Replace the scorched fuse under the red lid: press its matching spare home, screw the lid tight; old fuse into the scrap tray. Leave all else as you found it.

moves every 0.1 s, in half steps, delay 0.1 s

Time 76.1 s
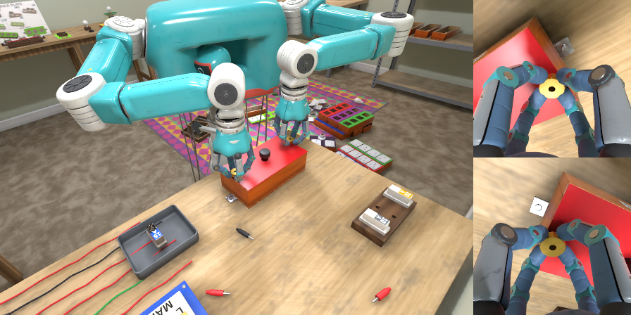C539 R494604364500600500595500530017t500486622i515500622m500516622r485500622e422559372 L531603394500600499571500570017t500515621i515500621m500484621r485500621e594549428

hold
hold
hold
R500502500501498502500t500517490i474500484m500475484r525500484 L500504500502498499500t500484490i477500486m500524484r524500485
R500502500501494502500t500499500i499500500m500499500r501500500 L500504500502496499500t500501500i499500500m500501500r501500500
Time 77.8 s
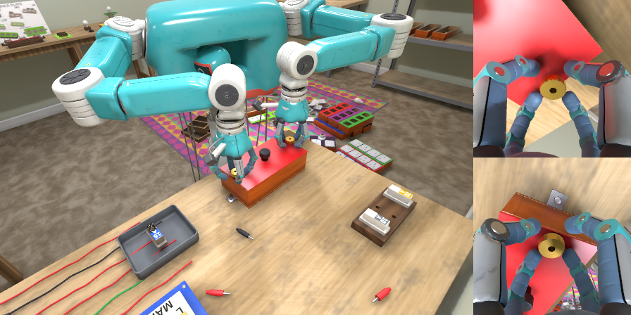C539 R495605364500600500449500586035t500476623i525500623m500525623r475500623e422554372 L530604394500600500421500561036t500525623i524500623m500476623r476500623e594550428

R500498503500380500500t500499500 L500498503499380498500
R500498503500380500500 L500496503499380498500
R500496503500380500500 L498496501500380500500
R498496501499380498500 L498498501500380500500
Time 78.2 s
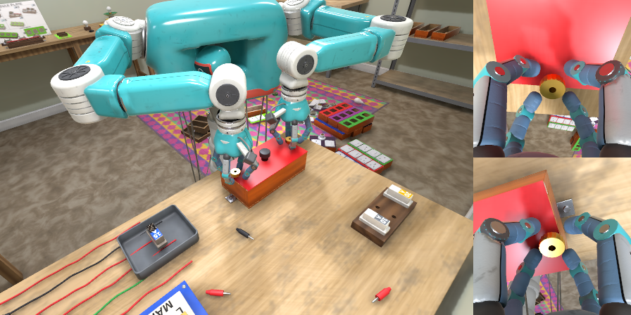C539 R495605364499600500401499515036t500476623i525500623m500525623r476500623e422553371 L531604394500600500403500477036t500525623i524500623m500475623r475500623e594551428

R500496500500380497500 L500498503499380498500
R500496500502380499500 L500498503499380498500
R500496503500380500500 L500496503500380500500
R500498503499380498500 L498496501500380500500
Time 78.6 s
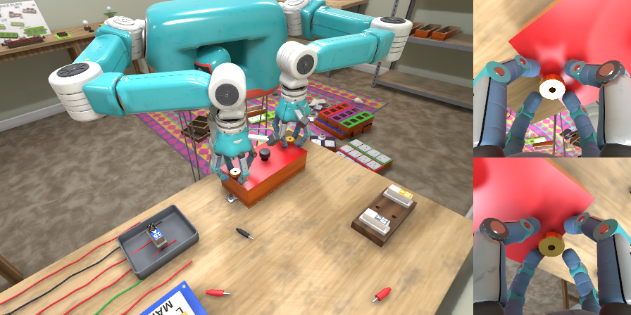C539 R495604364500600500425500433036t500475623i525500623m500525623r476500623e422552371 L531604394500600500456500410036t500525623i524500623m500475623r475500623e594552428

R498498501499382498500 L498496501500380500500
R498496501499380498500 L498498501499378498500
R500496503500380500500 L501498502499380498500
R501496502500380500500 L501496502500380500500
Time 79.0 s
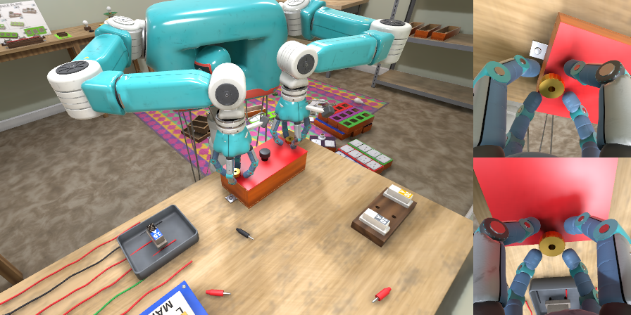C539 R495604364500600500504500400036t500475623i525500623m500525623r476500623e422551371 L530604394500600500543500410036t500525623i524500623m500475623r475500623e594554428

R501496502499382498500 L501496502500380500500
R500496503499382498500 L498498501500382500500
R498496501500390500500 L498498501499392498500
R498496501500406500500 L500498503502406499500
